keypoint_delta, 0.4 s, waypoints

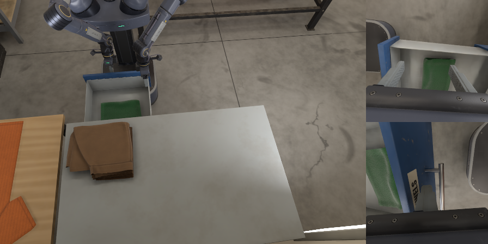R -396 1266 965, 3 94 -34, -11 34 93, 0. L -166 1155 853, 1 100 -7, 15 -7 -99, 88. Base. Camera 1998, 4 89 45, 100 -4 0

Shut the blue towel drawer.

R500500485504499498504500498 L500500500 B500500500
